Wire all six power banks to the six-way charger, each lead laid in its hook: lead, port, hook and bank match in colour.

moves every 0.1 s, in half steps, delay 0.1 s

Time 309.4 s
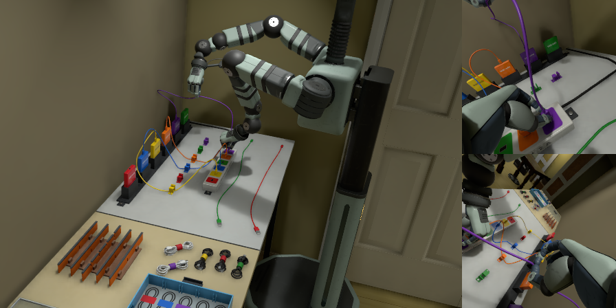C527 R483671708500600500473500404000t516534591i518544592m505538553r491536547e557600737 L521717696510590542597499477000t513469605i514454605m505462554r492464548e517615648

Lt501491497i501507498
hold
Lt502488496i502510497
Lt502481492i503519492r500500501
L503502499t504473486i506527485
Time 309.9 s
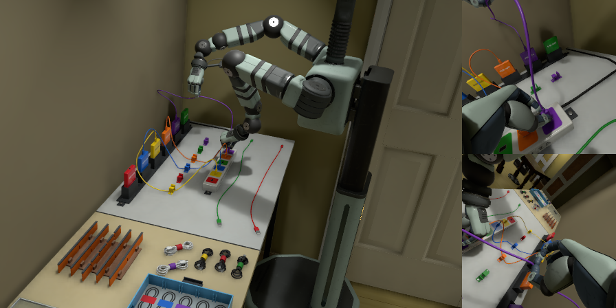C527 R483671708500600500473500404000t516534591i518544592m505538553r491536547e557600737 L521717696510590542597499477000t513468605i514453606m505462554r492464548e517615648

L503504499500502500500t504473486i505528485m500500499r500500499
L503506499500504500500t503473486
L503510499500506500500r500499499
L503512497500506500500m500500499
L503514497500506500500
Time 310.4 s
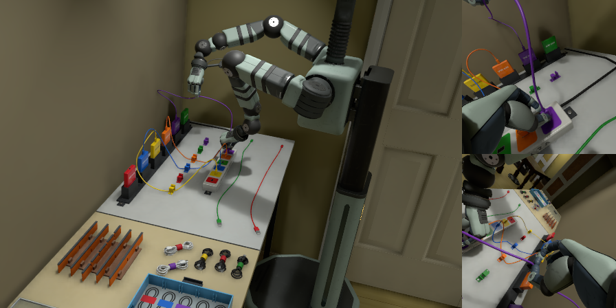C527 R483671708500600500473500404000t516534591i518544592m505538553r491536547e557600737 L521718696511590542597500475000t513467604i513454606m505462554r492464547e517615648

L503516497498506499500
L503518497498506499500
L503518499
L503516497498504499500
hold
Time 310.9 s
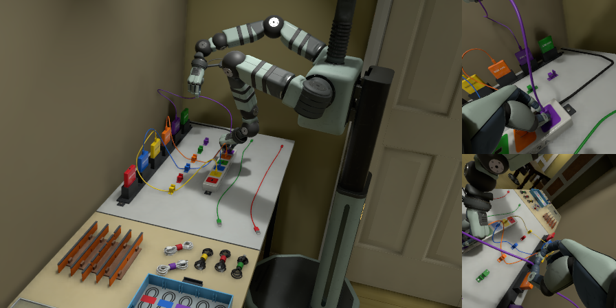C527 R484671708500600500473500404000t516534591i518544592m505538553r491536547e557600737 L521720696513590542595500470000t514467604i514454606m506462553r492464547e517615648

L504508500498494499500
L503502499498486499500
L503500499498488499500
L503500499498494499500
hold
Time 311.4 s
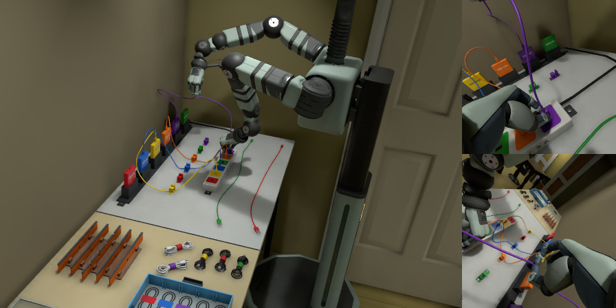C527 R483671708500600500473500404000t516534591i518544592m505538553r491536547e557601737 L521720696511590542597500476000t513467604i514454606m506462553r492464547e517617648

hold
hold
L502500495t503479491i504522490
L503498493t501493498i501508498
Lt500501500i500500499
L502498495i500500499
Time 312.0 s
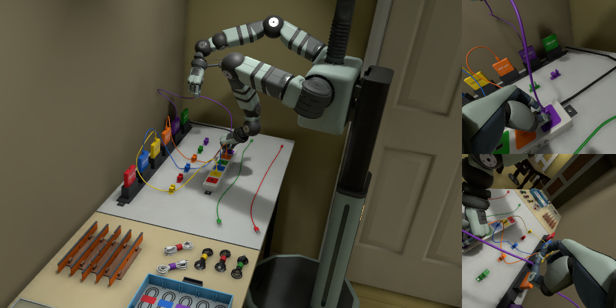C527 R483671708500600500473500404000t516534591i518544592m505538553r491536547e557600737 L521720696511590542597499477000t513468604i514453606m506462553r492464547e517617648

L501496494t500501499i500500499
L500492491t500501500i500500499
L498480484t500503500i500498500
L496466479t500506500i499494499m500501502r500501502
L496458480498506504500t500509500i499491500m500500504r500501505
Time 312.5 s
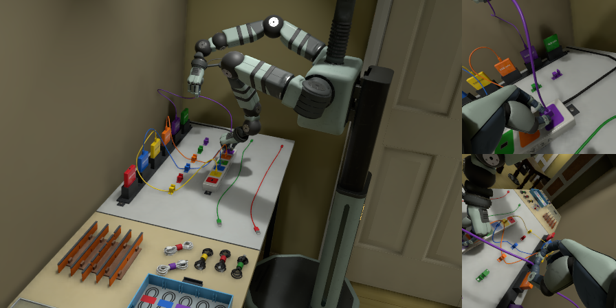C527 R483671708500600500473500404000t516534591i518544592m505538553r491536547e557600737 L521718694511590542597499477001t513470604i513451606m506462553r492464548e516615646

L496454485497514507500m500501507r500501506
L496448494493522510500i500496500r500501505
L495442498490528513500m500499503r500501503
L494440499489530515500m500500502r500501502
L496440500491530516500
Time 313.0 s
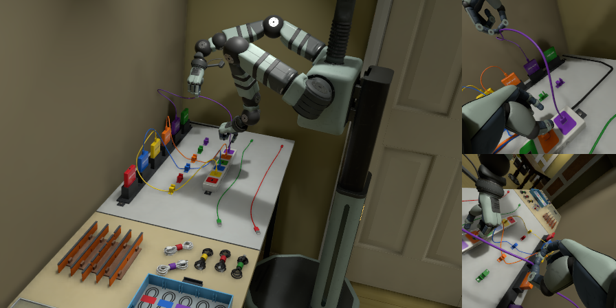C527 R483671708500600500473500404000t516534591i518544592m505538553r491536547e557600737 L519705690510593535592505462013t513479604i513442605m506463560r492465554e518600641

L496440500491530516500m500500502
L496442500491530516500
L496442500489530515500m500500501
L496442500489530515500e514456454
L495442502491532516500
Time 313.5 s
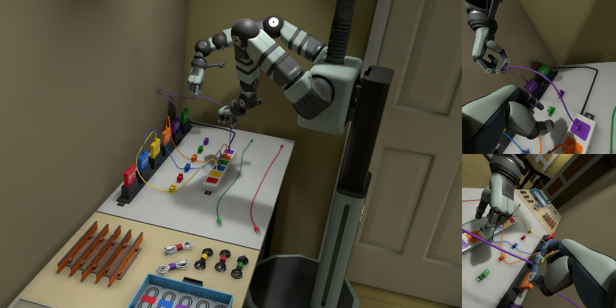C527 R483671708500600500473500404000t516534591i518544592m505538553r491536547e557600737 L517689690504597524576513437014t513479604i513442605m506463562r492466555e523583632

L494444504491532516500
L491448505488530517500
L489454510488530517500
L486460518491530516500
L482464520491530516500
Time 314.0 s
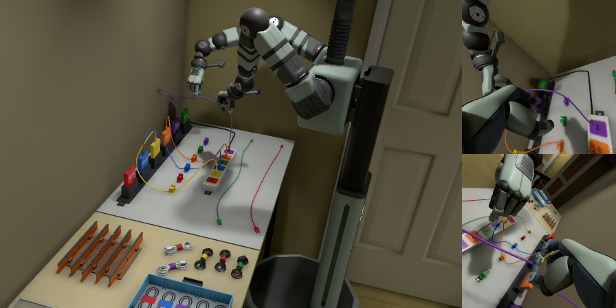C527 R483671708500600500473500404000t516534591i518544592m505538553r491536547e557600737 L514674691494599514552515416014t513479604i513442605m506463562r492466555e528573622

L479470523489530515500
L476474529489530515500
L476478533491532516500
L478482534491532516500
L477492531491530516500
